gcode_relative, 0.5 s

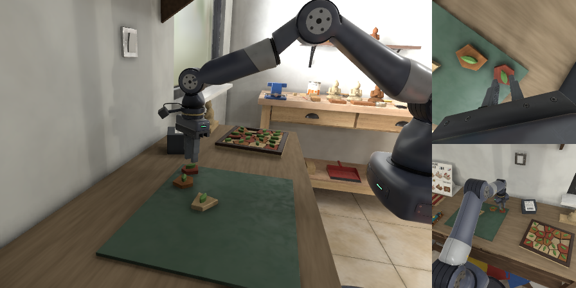R 684 67 57, 0 0 -100, 81 -59 0, 24. Base. Camera 424 788 344, 24 -92 -30, -96 -26 5

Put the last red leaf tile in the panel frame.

G91 G1 X0.2 Y-0.5 Z-19.3
